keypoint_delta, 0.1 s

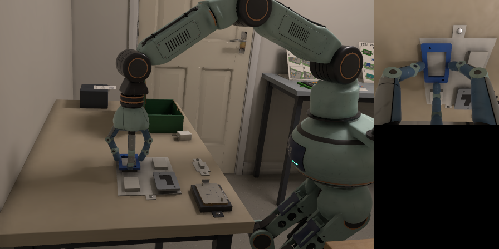R -122 409 900, -1 100 0, 95 1 -31, 54, tips 0 -35 146, 30 18 146, -30 17 146. Camera 439, 3 32 95, 100 -8 0

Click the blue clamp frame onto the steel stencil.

R500501500517500494482500506t500510498i487492496m512494497
